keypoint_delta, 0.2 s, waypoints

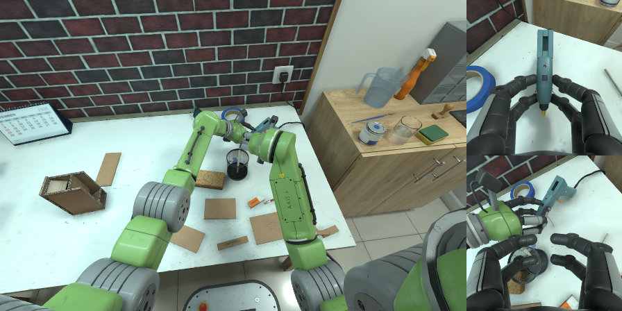R 84 562 467, -8 75 65, 96 24 -17, 18, tips 18 -17 130, 18 17 131, -18 17 131, -18 -17 131. L 77 638 586, 65 64 41, 53 0 -85, 19, tips 19 18 146, 18 -18 146, -18 -15 146, -18 15 146. Camera 1455, 0 80 60, 100 0 0

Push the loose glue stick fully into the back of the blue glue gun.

R524489519509529465497528456t500500501i500500500m500500500r500500500 L500500500493500512508500487t500482492i500526488m500522490r500476489
